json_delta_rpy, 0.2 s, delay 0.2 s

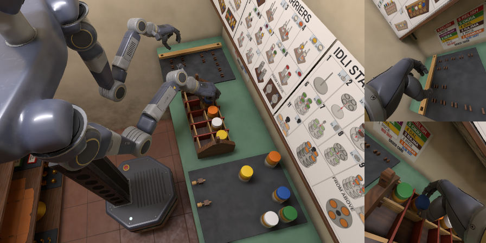R 522 128 102, 14 -3 -99, 99 -1 14, 40, tips 15 20 124, 24 75 125, 6 75 125, -10 43 56, -22 42 51. L 425 457 191, 26 5 -96, -84 -47 -25, 45, tips 15 -17 124, 24 -77 125, 6 -77 125, -10 -41 66, -22 -39 59. Base. Camera 308 -485 944, 6 52 -85, 97 -22 -6

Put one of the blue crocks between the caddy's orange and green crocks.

{"right": {"grip": 0.28, "thumb": {"thumb_x": -2.0, "thumb_y": -13.0, "thumb_z": 2.2}, "index": {"index_x": 0.7, "index_y": 5.6, "index_z": 1.0}, "middle": {"middle_x": 0.1, "middle_y": 4.7, "middle_z": 1.3}}}
